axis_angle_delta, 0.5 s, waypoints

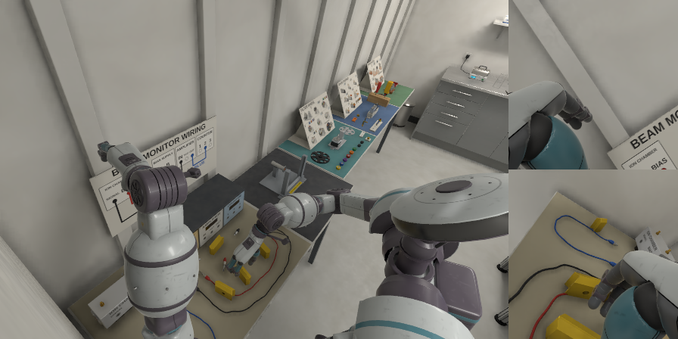R 492 -46 85, 5 -2 -100, 44 90 1, 51, tips 22 23 153, 30 94 154, 6 94 154. L 766 164 610, 51 -16 -85, -81 25 -53, 119, tips 21 14 152, 30 -130 154, 6 -130 154. Base. Camera 269 527 1113, 28 -72 -64, -90 -43 9

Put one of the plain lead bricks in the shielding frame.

right position: -0.1 -0.1 -3.8; rotation: 0.10 0.76 -0.65 0.1; gripper: 1.7; thumb: 0.0 1.7 0.0; index: 0.0 -2.0 0.0; middle: 0.0 -2.0 0.0
left position: 0.0 0.0 0.0; rotation: 0.19 0.68 0.71 0.2; thumb: 0.0 0.0 0.0
base: 0.0 0.0 0.0
